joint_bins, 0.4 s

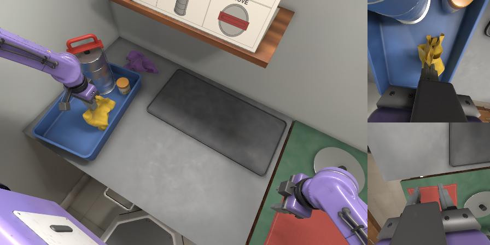R joints 98 67 63 111 -68 -80 -30, 455 -288 152, -1 8 -100, 100 9 0, 46. L joints 136 52 -4 110 -59 -37 41, 399 413 90, 1 -4 -100, 17 -99 4, 3. Torso joints 833. Base. Camera 219 -79 798, 40 22 -89, 55 -84 4

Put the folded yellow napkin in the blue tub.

128 128 128 128 128 128 128 125 116 139 133 117 124 129 119 0 128 128 128 128
